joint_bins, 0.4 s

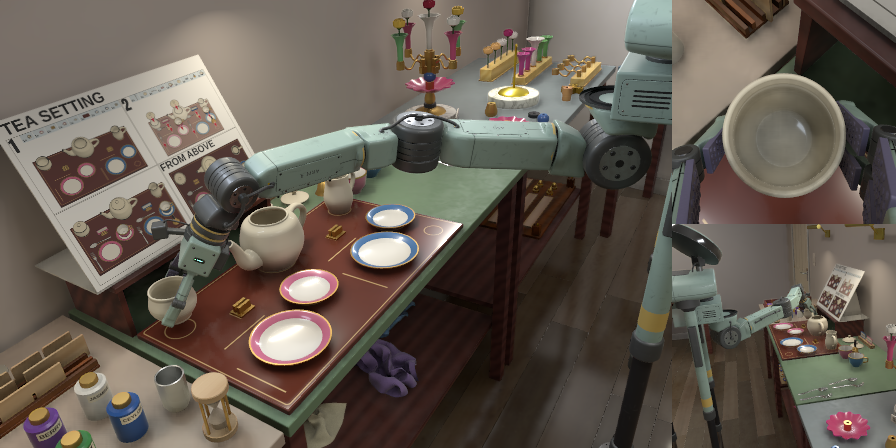R joints -23 98 -94 43 -98 62 29, 822 580 68, 43 38 -82, 66 -75 0, 80. Torso joints 545. Base. Camera 120 1090 643, 49 -72 -49, -85 -51 -9

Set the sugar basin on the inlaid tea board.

130 123 125 133 124 122 133 150 128 128 128 128
